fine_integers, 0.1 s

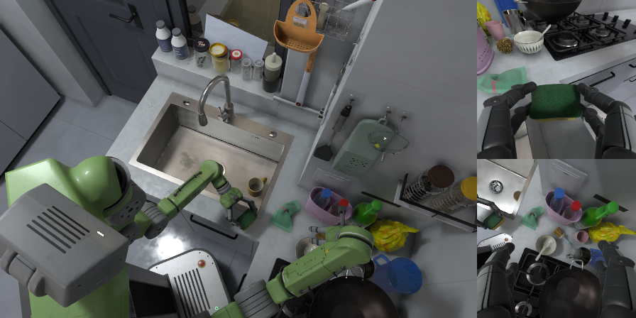R 639 -76 1174, 20 23 -95, 93 -36 11, 126, tips 18 -74 147, 18 74 147, -18 74 147, -18 -74 147. L 420 138 884, 27 -78 -56, -94 -33 0, 63, tips 19 40 147, 18 -39 147, -18 -41 147, -18 39 147. Camera 292 -154 2217, 14 38 -91, 93 -37 -1
63877,-7632,117368,-24844,-17360,-4563,12610,1842,-7382,14668,1842,7364,14674,-1842,7364,14674,-1842,-7363,14674,42021,13833,88423,19353,-13753,10268,6281,1855,3955,14664,1842,-3926,14675,-1842,-4057,14674,-1842,3945,14669

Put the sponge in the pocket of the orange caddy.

63935,-7633,117325,-24844,-17357,-4573,12610,1842,-7381,14668,1842,7362,14675,-1842,7362,14674,-1842,-7362,14674,42077,13852,88364,19341,-13743,10269,6257,1854,3906,14735,1842,-3958,14677,-1842,-3357,14574,-1842,3438,14639
